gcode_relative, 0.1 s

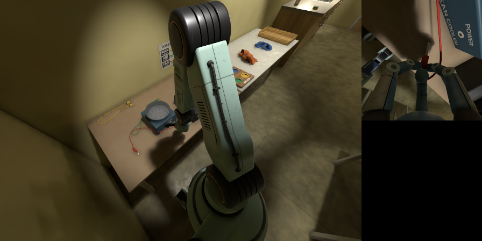R 325 -124 73, 18 -9 -98, 42 -89 16, 14, tips 0 -8 139, 3 16 146, 18 -10 95. Base. Camera 25 161 772, 42 -40 -82, -68 -73 0

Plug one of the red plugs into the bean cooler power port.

G91 G1 X4.8 Y-3.9 Z-1.6 A1.1 B-3.3 C-5.7 S0.0
